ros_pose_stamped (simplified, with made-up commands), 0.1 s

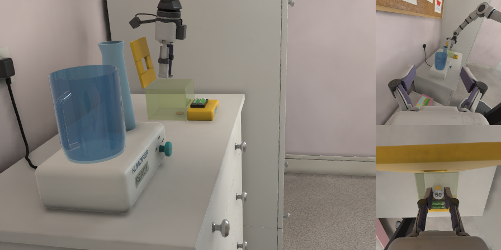R 623 -452 925, 14 0 -99, 0 -100 0, 26. L 519 368 1175, 36 -93 -8, -93 -37 4, 96. Camera 318 572 1143, 23 -92 -33, -97 -22 -6
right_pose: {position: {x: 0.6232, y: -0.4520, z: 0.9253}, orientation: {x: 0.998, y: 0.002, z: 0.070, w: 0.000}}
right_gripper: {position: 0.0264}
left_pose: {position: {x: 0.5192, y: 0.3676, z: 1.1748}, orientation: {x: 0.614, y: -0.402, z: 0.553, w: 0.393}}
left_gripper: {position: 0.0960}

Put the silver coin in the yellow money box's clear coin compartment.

right_pose: {position: {x: 0.6233, y: -0.4521, z: 0.8906}, orientation: {x: 0.998, y: 0.002, z: 0.070, w: 0.000}}
right_gripper: {position: 0.0255}
left_pose: {position: {x: 0.5195, y: 0.3674, z: 1.1747}, orientation: {x: 0.614, y: -0.402, z: 0.553, w: 0.393}}
